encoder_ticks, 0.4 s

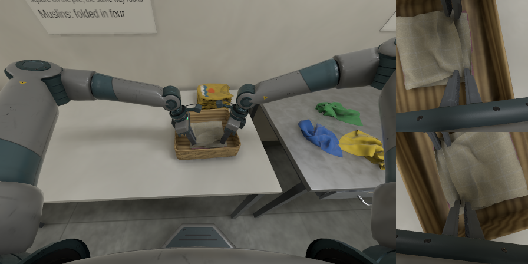R joints 107 33 -126 113 -83 50 6, 548 -127 38, 0 19 -98, 92 -39 -8, 12. L joints 94 28 -109 110 91 -56 -6, 543 21 40, 0 -29 -96, -100 -4 2, 12. Torso joints 652. Base. Head 0 49. Camera 134 0 575, 66 0 -75, 0 -100 0
3262,2425,620,3333,1106,2618,2111,12,3123,2363,813,3303,3080,1406,1974,12,652,0,0,2048,2048,2602

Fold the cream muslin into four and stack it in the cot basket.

3251,2417,622,3313,1142,2644,2066,25,3087,2339,850,3162,3280,1313,1799,24,654,0,0,2048,2048,2601
